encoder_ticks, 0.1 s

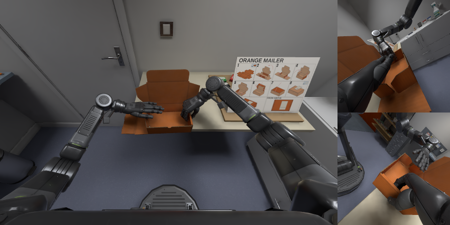R joints 55 29 -53 76 91 -85 -71, 476 -112 915, 0 2 -100, -27 96 2, 9, tips 17 35 124, 23 61 125, 7 57 124, -10 44 55, -22 42 50. L joints 30 29 -22 86 94 -78 -61, 452 117 925, -3 -44 -90, -14 89 -43, 30, tips 55 -104 74, 27 -144 97, 4 -154 102, -18 -142 101, -40 -123 85. Torso joints 357. Base. Camera 73 0 1445, 64 0 -77, 0 -100 0
2673,2377,1449,2912,3089,1081,1243,9,17,35,124,23,61,125,7,57,124,-10,44,55,-22,42,50,2388,2380,1798,3030,3119,1157,1351,30,55,-104,74,27,-144,97,4,-154,102,-18,-142,101,-40,-123,85,357,0,0,2048

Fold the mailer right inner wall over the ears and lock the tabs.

2676,2378,1451,2913,3092,1076,1248,15,17,31,124,23,65,125,7,61,124,-10,43,54,-22,42,50,2382,2460,1821,3122,3093,1148,1422,29,55,-104,74,27,-143,97,4,-153,102,-18,-145,97,-40,-123,85,357,0,0,2048
